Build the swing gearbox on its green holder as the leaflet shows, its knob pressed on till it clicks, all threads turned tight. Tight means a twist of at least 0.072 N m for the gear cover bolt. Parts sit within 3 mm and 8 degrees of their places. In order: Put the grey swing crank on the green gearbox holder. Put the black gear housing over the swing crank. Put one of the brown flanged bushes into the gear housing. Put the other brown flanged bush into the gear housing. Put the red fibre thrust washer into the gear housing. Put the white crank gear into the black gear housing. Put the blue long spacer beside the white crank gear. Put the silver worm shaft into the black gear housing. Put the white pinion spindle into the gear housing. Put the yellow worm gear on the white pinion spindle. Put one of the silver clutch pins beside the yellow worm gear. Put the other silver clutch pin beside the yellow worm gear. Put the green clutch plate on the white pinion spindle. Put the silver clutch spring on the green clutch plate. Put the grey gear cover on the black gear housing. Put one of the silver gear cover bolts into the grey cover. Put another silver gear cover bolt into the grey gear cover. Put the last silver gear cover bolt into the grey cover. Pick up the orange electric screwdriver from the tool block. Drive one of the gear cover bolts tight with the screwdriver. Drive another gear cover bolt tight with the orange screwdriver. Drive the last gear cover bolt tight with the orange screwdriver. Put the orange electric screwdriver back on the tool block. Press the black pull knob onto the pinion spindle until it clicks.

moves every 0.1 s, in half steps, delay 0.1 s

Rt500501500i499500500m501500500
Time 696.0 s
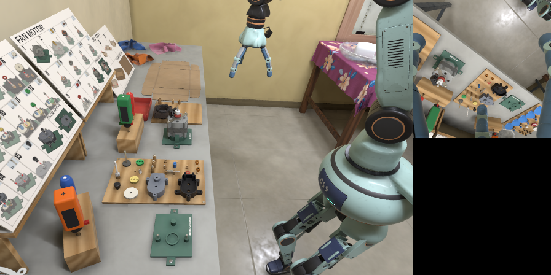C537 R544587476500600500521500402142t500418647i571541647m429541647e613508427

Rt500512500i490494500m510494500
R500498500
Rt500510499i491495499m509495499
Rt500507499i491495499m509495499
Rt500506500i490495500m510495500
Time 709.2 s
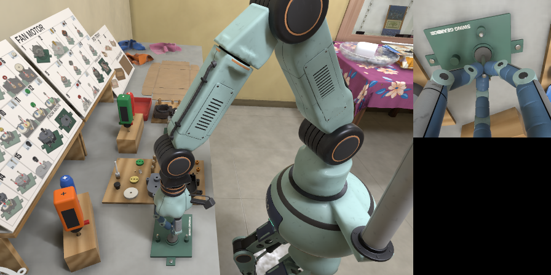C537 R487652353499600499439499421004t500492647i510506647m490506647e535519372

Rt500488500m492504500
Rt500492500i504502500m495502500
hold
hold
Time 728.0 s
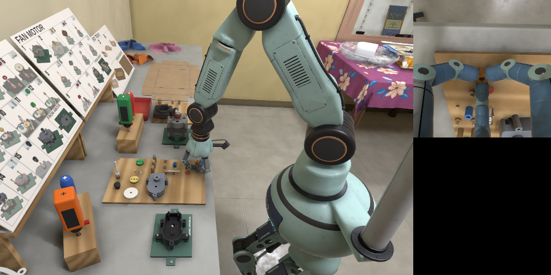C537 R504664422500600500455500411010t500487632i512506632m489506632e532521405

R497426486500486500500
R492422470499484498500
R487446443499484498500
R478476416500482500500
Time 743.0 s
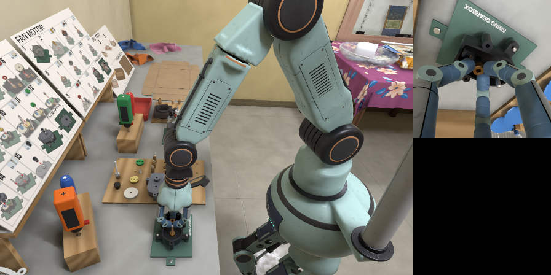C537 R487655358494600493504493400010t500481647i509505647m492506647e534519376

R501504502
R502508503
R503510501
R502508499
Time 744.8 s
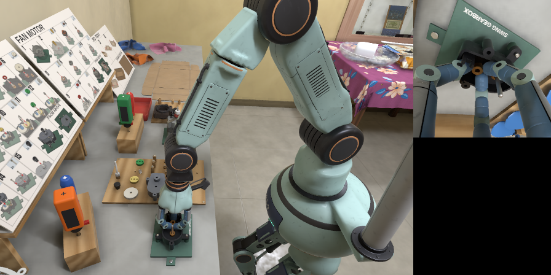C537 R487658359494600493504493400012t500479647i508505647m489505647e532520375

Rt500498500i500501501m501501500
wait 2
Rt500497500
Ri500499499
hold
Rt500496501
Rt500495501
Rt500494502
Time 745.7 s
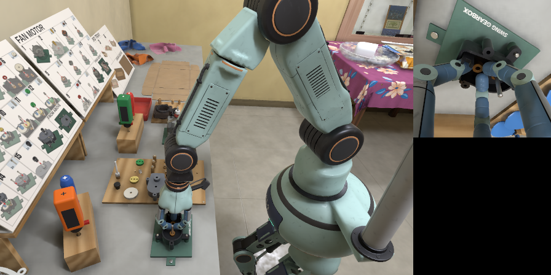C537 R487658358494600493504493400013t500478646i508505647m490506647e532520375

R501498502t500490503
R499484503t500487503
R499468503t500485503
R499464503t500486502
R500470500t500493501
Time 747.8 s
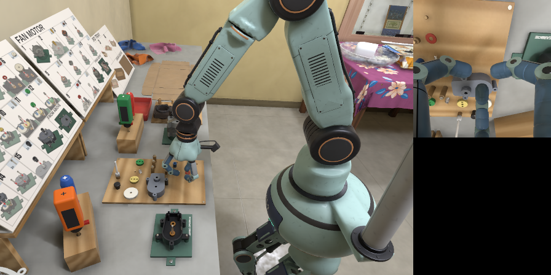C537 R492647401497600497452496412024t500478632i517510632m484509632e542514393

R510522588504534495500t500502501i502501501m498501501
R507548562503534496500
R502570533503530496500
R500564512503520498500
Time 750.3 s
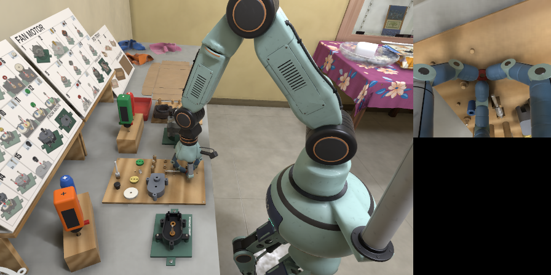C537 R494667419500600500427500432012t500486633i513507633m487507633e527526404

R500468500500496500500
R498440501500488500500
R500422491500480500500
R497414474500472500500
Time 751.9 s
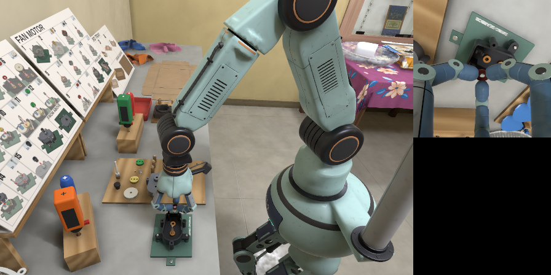C537 R488645358499600501501501400012t500486633i513507633m487507633e539516374

R496508468
R498504488
hold
hold
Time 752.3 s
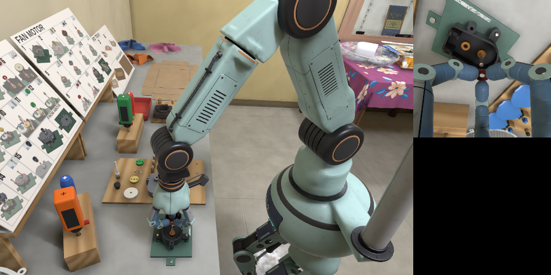C537 R487647352500600500503500400012t500486633i513507633m487507633e538517372

hold
hold
R502512503
R503524505
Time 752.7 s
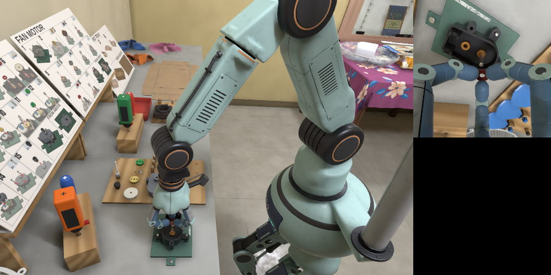C537 R487648352499600500503500400012t500486633i513507633m487507633e537517372

R502530503501500502500
R500532500
R502534499
R500532500
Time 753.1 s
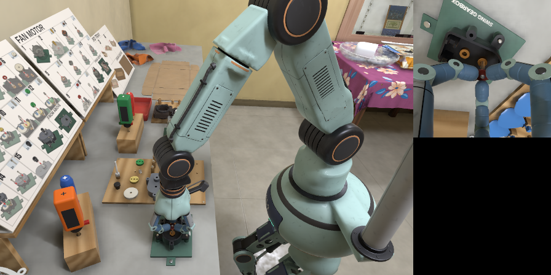C537 R487654353499600500503500400012t500486633i513507633m487507633e534520371

R500524500
R500514500
R500506500
hold
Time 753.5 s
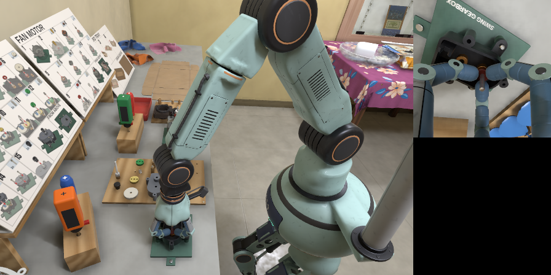C537 R487658353499600500503500400012t500486633i513507633m487507633e531522370

hold
Rt500502499i496498498m504498497
Rt500501499i499499499m501499499
Rt500499500i501501500m499501500
Rt500496500i503502500m497502500
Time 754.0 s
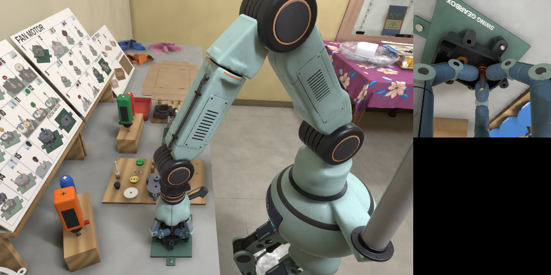C537 R487658353499600500503500400013t500486633i513507633m487507633e531523370

Rt500494500i505503500m495503500
hold
Rt500497500i503502500
hold
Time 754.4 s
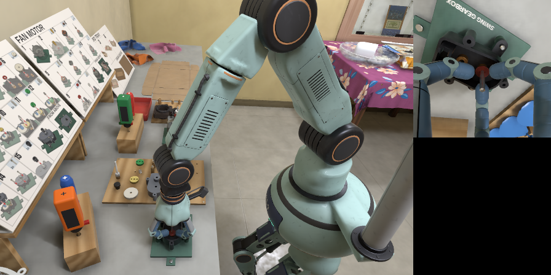C537 R487658353499600500503500400025t500480633i518510633m482510633e531523370

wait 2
R500498500
R500484500
R500470500
R500466500
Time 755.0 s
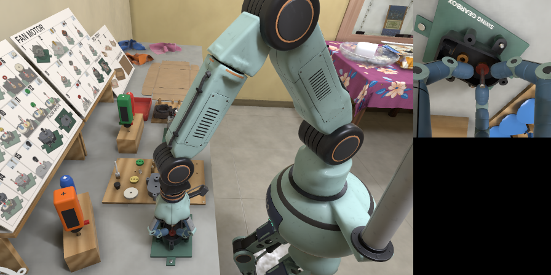C537 R487656353499600500503500400025t500480633i518510633m482510633e532522370

R501472502
R500484500
hold
hold
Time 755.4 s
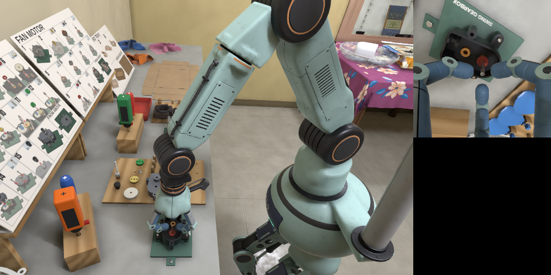C537 R487651353499600500503500400025t500480633i518510633m482510633e536519372

R500500500
R498498501t500495500i504503500m495503500
R488490511500504500500t500488501i510506500m490506500
R473484526500510500500
R453488547500518500500t500493500
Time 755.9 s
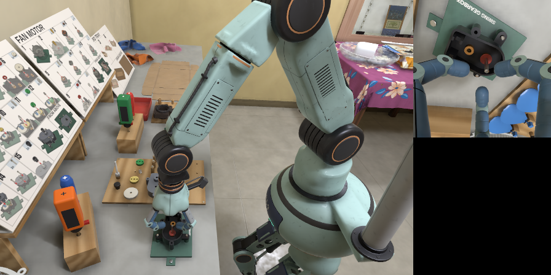C537 R486650354499600500501500400039t500472633i524514633m476514633e536518372

R434496567499522498500
R428500572499522498500
R425500574500524500500
R426502573503524501500
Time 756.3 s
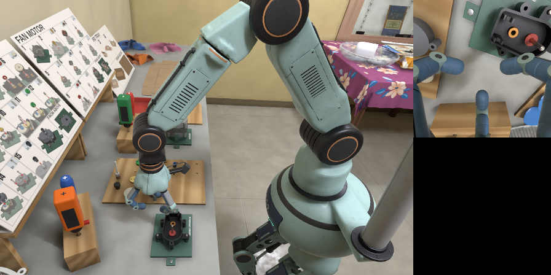C537 R471648369500600499485499401048t500468633i528516633m472516633e530522378

R426502573503524501500
R428506572500524500500
R430514571500524500500
R450540551501522502500
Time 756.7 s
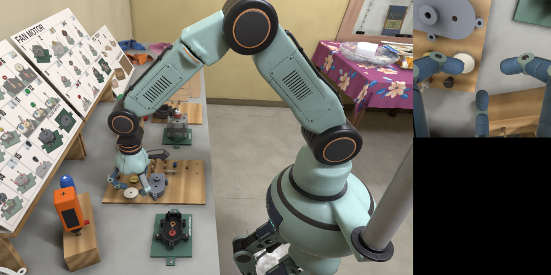C537 R453650387501600500465500407048t500468633i528516633m472516633e519532386

R471566530501520502500
R486564512501514502500
R497544502
R500520500
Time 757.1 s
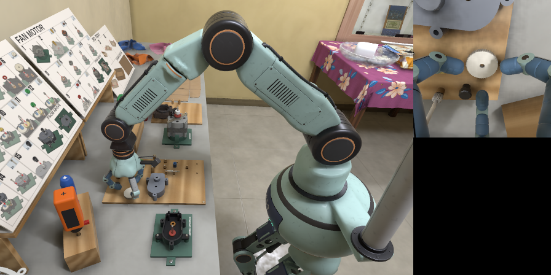C537 R449661391501600500455500411048t500468633i528516633m472516633e512539388

hold
hold
hold
R502512499
R502524499
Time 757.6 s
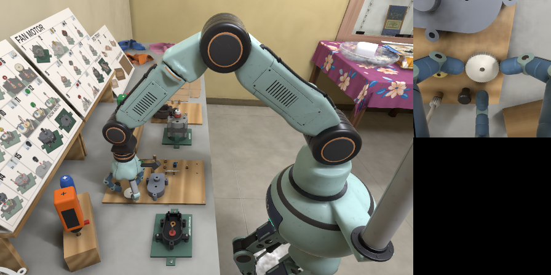C537 R449663391500600500455500411048t500468633i528516633m472516633e512541388

R502524499
R500516500
hold
R500502500
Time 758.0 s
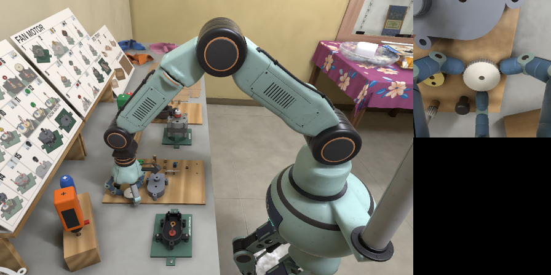C537 R449667391500600500455500411048t500468633i528516633m472516633e510543388

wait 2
Rt500505500i496498500m504497500
hold
Ri496498500m504498500
Ri499500500m501500500
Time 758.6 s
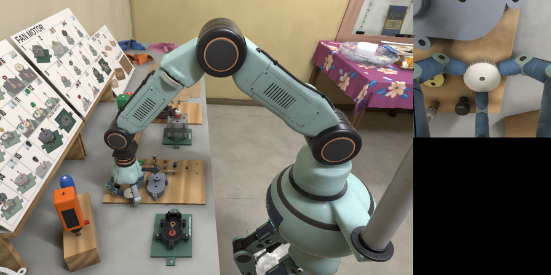C537 R449667391500600500455500411042t500471633i525515633m475514633e510543388

Rt500504498i497498498m504498498
Rt500505497i495497497m505497497
R500498500t500505498
R500490500
R500472500500502500500
R500450500500506500500
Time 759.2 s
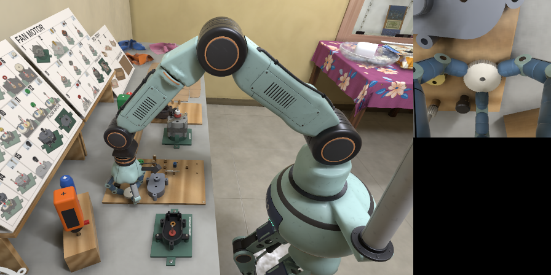C537 R449666391500600500455500411040t500472632i525515632m475514632e510543388

R500428500500512500500
R500410500500518500500
R509406491499522498500
R524416473499522498500
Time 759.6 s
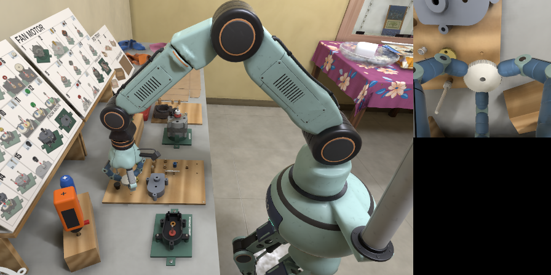C537 R450646390500600500444500417040t500472632i525515632m475514632e519531388

R543440453500522500500
R559474437502522499500
R568494430501522497500
R571498426499522498500
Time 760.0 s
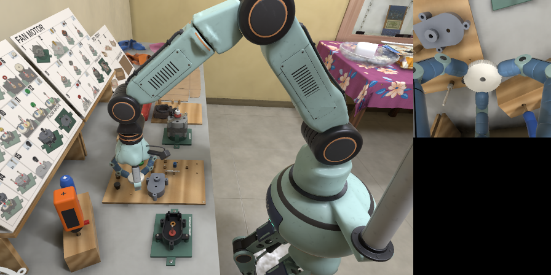C537 R460639379500600501432500427040t500472632i525515632m475514632e527524384

R573500425499522498500
R572500428499522498500
R568500430500522500500
R566500433500520500500
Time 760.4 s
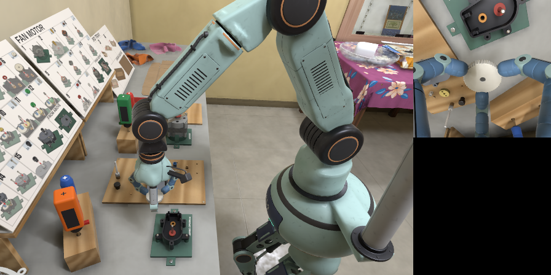C537 R478639361499600501419500441040t500472632i525515632m475514632e538516377

R554502445497516499500
R534504463
R519506480
hold
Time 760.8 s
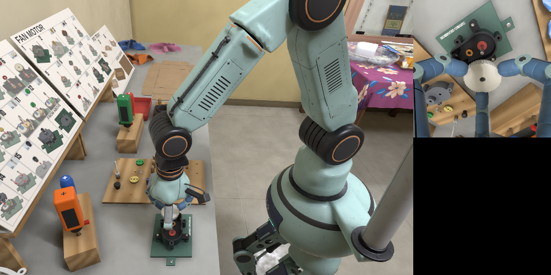C537 R487639352499600500415500447040t500472632i525515632m475514632e542514374

hold
R500500500
hold
R501508502
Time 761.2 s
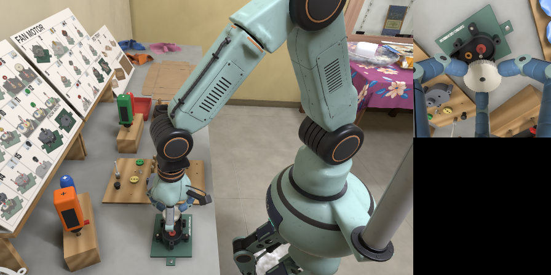C537 R487639352500600500415500447040t500472632i525515632m475514632e542514374

R502522503m505498498
R504532503
R503538501
R500538500
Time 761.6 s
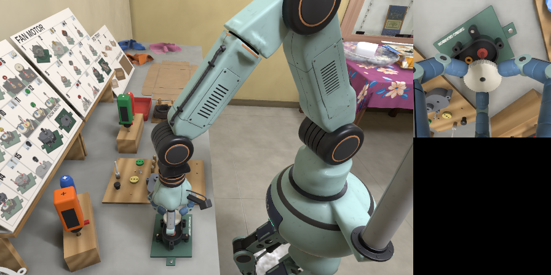C537 R488645353500600500415500447040t500473632i525515632m476514632e540516373

R500536500
R500538500
R500538500
R500534500
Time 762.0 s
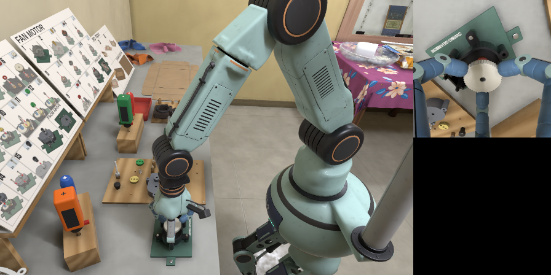C537 R487653353500600500415500447040t500473632i525515632m476514632e534520371

R500526500
R500516500
hold
hold
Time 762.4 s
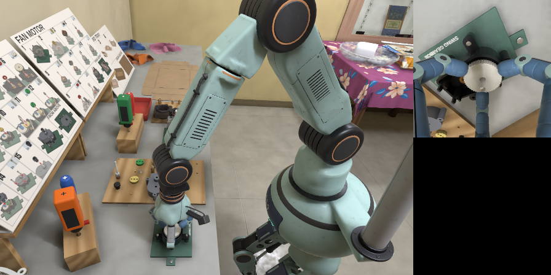C537 R487658353500600500415500447040t500473632i525515632m476514632e531523370

R500500500
hold
Rt500502499i498499499m502499499
Rt500501500i499500500m501500500
Rt500498500i502501500m498501500
Rt500496500i503501502m497501501
Rm498501501
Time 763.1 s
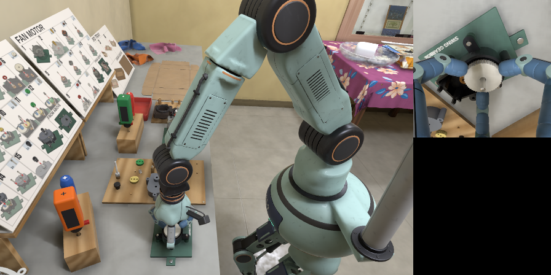C537 R487658353500600500415500447042t500472633i526516632m475515632e530523370

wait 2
Ri502501501
hold
Rm499501500
R500492500
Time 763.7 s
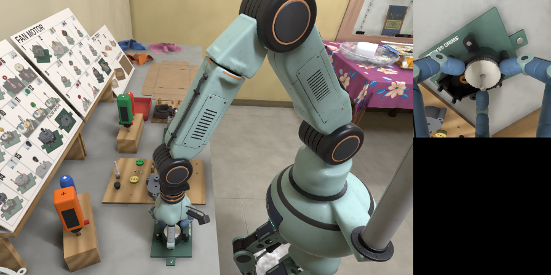C537 R487658353500600500415500447047t500468632i527516633m473516633e531523370

R500476500
R500466500t500499501i500500499
R500468500
R500478500
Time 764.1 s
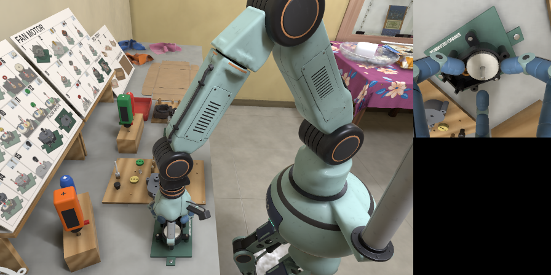C537 R487653353500600500415499447049t500468633i528517633m472517633e534520371

Rm500499500
hold
hold
R497492520500490500500t500512499i490494500m510494500
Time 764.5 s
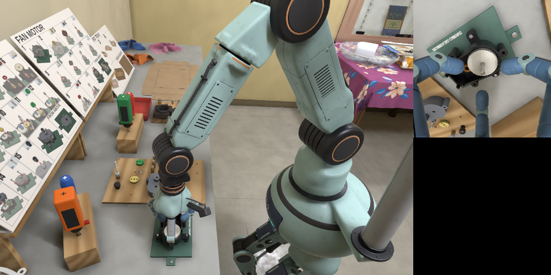C537 R487651353500600500415500447049t500468633i528516633m472516633e535519372

R497486543500480500500
R496490566500472500500t500509499i490494499m507496499
R495498585502466499500t500504499i495497499m505497499
R493500593502466499500t500502498i496498497m505497497
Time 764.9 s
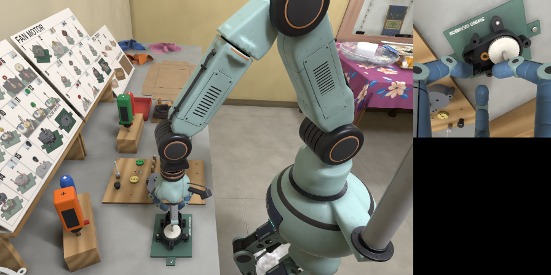C537 R487649364500600499425500433027t500479633i518511633m481511633e537517376

R493500593500464500500t500501500i499499500m502499500
R494500595500462500500t500502498i494497497m505497497
R493500593502464499500t500500501i501500501m499501501
R494500591503464501500t500503499i496498498m505497498
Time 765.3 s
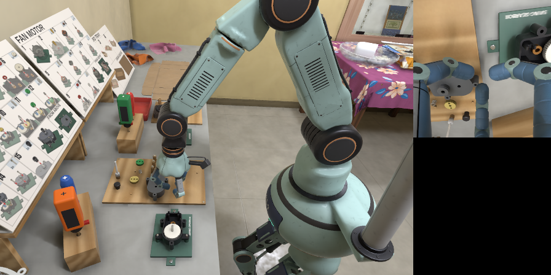C537 R485649385500600499447499415019t500481631i514508631m485508631e536517385

R493500593503464501500t500499502i503502502m498501502
R493500593502464499500t500499501
R493500593502464499500
R493502593501464502500
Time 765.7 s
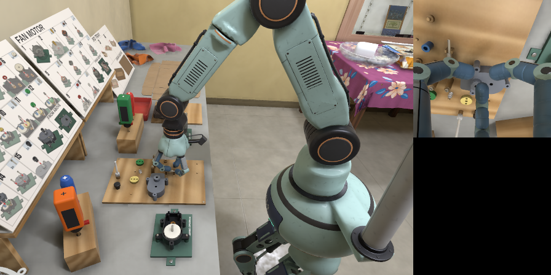C537 R483649408501600499475500403022t500481632i516510632m484509632e534518395

R495506590501464502500
R496528575502464499500
R497548559502466499500
R497552531503480501500
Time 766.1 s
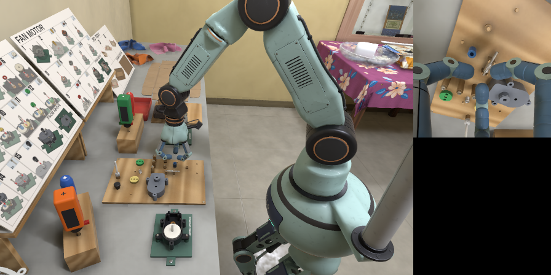C537 R482655425501600499502499400022t500480632i517510632m484509633e529524404

R499542510503492501500
R500524500
hold
hold
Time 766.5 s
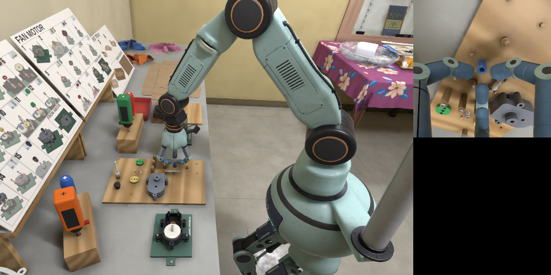C537 R482661426501600500506500400022t500480632i517510632m484509633e526527406

hold
R500512500
R500526500
R500524500
R500518500
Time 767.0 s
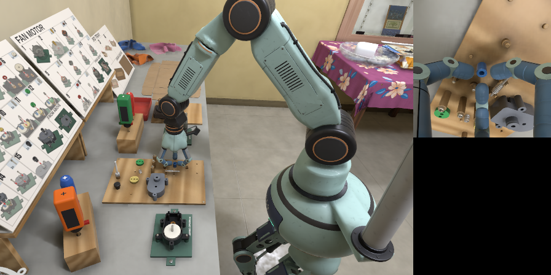C537 R482664426501600500505500400022t500480632i517510632m484509633e524529406

hold
hold
hold
Rt500505500i496497500m504498500
hold
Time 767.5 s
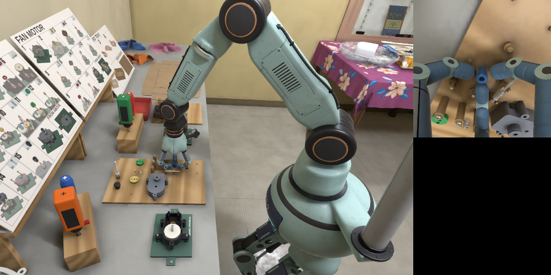C537 R482666426501600500505500400022t500481632i517510632m484509633e523530406

Rt500505500i496497500m504498500
Rt500504500i496498500m504497500
Rt500504500i496498500m504497500
Rt500502500i498499500m502499500
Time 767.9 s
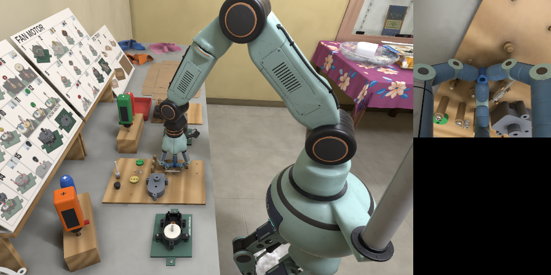C537 R482666426501600500505500400012t500486633i512507633m488507633e523530406

Rt500501499i497499498m503499498
Rt500502497i495497496m505498496
R500498500
R500490500t500502498i496498497m504498497
R500472500
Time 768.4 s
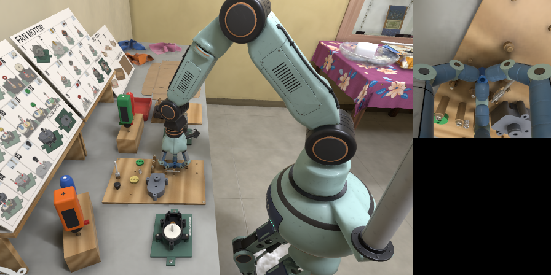C537 R482665426501600500505500400009t500487632i511506632m489506632e524529406

R500448500
R501428493
R502418478
R503432452
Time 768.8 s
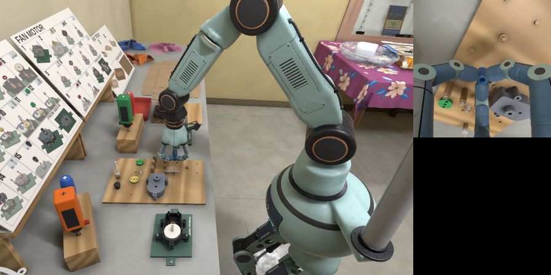C537 R482655426500600501505501400009t500487632i511506632m489506632e530523404

R504464422500502500500
R505488403
R505496399
R507498398497500499500
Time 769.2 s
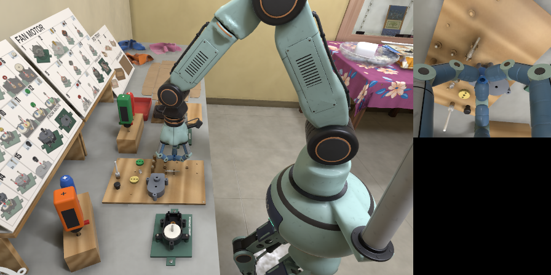C537 R483645407500600501504501400009t500487632i511506632m489506632e538516393

R507500398
R507502398
R507500398
R507500398
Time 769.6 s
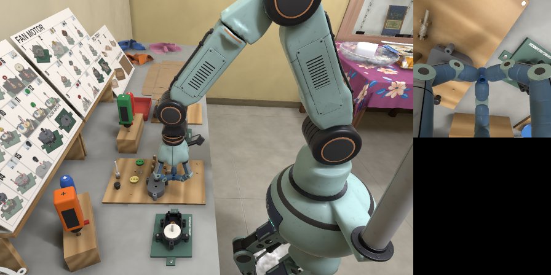C537 R485645387500600501504501400009t500487632i511506632m489506632e539515386

R505500399
R504500401498502501500
R506500405
R505504424
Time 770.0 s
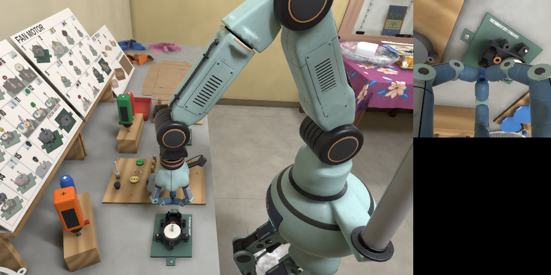C537 R486645365500600501504501400009t500487632i511506632m489506632e539515378

R503508448
R500506472
R500502488
hold
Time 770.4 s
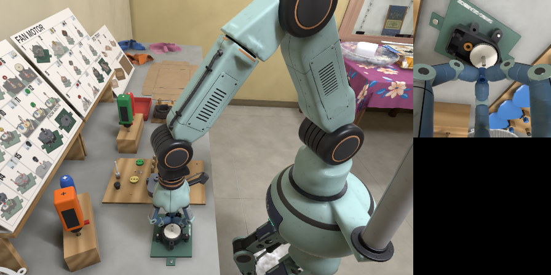C537 R487646353500600501503501400009t500487632i511506632m489506632e538517373

hold
hold
R499514503
R500530504
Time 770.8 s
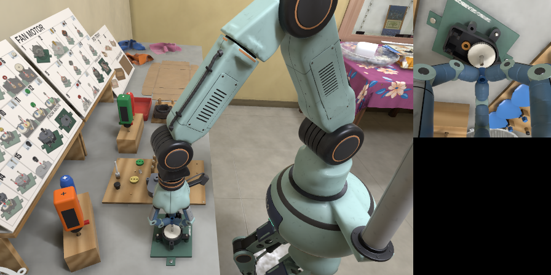C537 R487646352500600500503500400009t500487632i511506632m489506632e538517372

R501536502
R500534500
R500528500
R500518500
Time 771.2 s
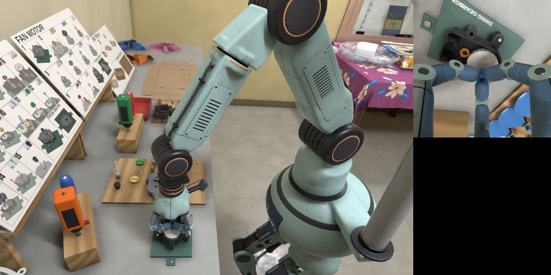C537 R487653353500600500503500400009t500487632i511506632m489506632e534520371

R500510500t500501500i496497497m504498497
R500504500
hold
hold
